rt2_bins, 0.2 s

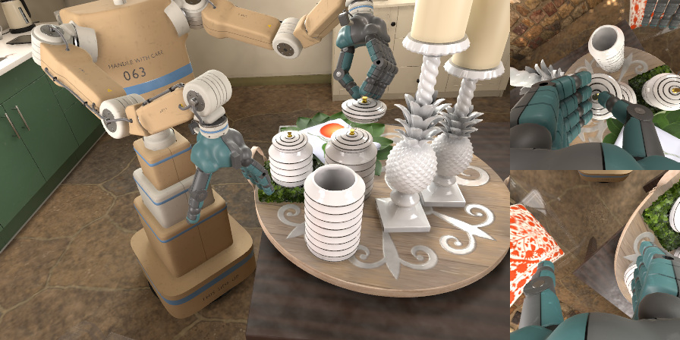R 672 -79 238, 0 0 -100, 0 100 0, 156, tips 0 -96 181, 43 93 184, 14 93 184, -14 93 184, -43 93 184. L 736 317 389, 45 -38 -81, -87 -37 -31, 10, tips 0 19 179, 43 -17 183, 14 -17 183, -14 -17 183, -43 -17 183. Camera 1268 -374 802, -67 43 -60, 60 79 -10

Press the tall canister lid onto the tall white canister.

0 128 128 128 128 128 128 0 128 128 128 128 128 128 128 128 128 128 128 128 128 128 128 137 92 130 127 132 122 255 128 128 128 128 128 128 128 128 128 128 128 128 128 128 128
